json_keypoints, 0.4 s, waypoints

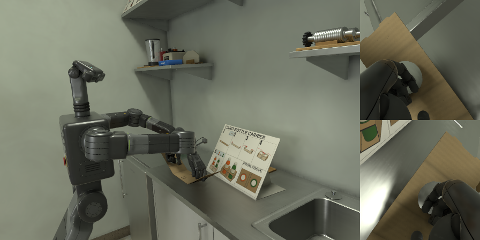R 514 -66 943, 0 17 -98, 1 -98 -17, 17, tips 17 24 106, 17 70 107, 6 43 74, -10 40 66, -22 39 60. L 510 180 941, 0 -17 -98, 1 -98 17, 17, tips 17 -24 107, 17 -70 108, 6 -43 74, -10 -40 66, -21 -39 60. Base. Camera -130 -1118 1507, 46 87 -19, 88 -47 -6
{"right": {"points": [513.7, -86.7, 1060.7, 513.4, -47.5, 945.8, 514.0, -84.3, 939.3], "thumb": [17.0, 24.3, 106.5], "index": [16.9, 69.9, 107.2], "middle": [6.0, 43.3, 74.4], "ring": [-10.0, 40.2, 66.4], "little": [-21.6, 39.1, 59.9]}, "left": {"points": [509.2, 201.2, 1059.7, 510.0, 162.0, 944.7, 509.5, 198.9, 938.2], "thumb": [17.2, -24.4, 106.6], "index": [17.2, -70.3, 107.6], "middle": [6.3, -43.3, 74.2], "ring": [-9.6, -40.1, 66.2], "little": [-21.3, -38.9, 59.7]}, "base": [0.0, 0.0, 0.000]}

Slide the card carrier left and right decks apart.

{"right": {"points": [513.2, -80.5, 1065.8, 512.8, -40.3, 951.4, 513.5, -75.0, 944.6], "thumb": [17.2, 23.6, 106.5], "index": [17.8, 63.6, 105.7], "middle": [6.0, 43.9, 74.4], "ring": [-10.3, 40.2, 66.0], "little": [-20.9, 39.1, 60.0]}, "left": {"points": [509.1, 196.9, 1065.6, 510.0, 155.6, 951.6, 509.7, 189.8, 944.5], "thumb": [17.2, -24.3, 106.6], "index": [17.1, -63.3, 106.6], "middle": [6.3, -43.3, 74.3], "ring": [-9.7, -40.1, 66.3], "little": [-21.0, -39.1, 59.2]}, "base": [0.2, 0.3, 0.000]}
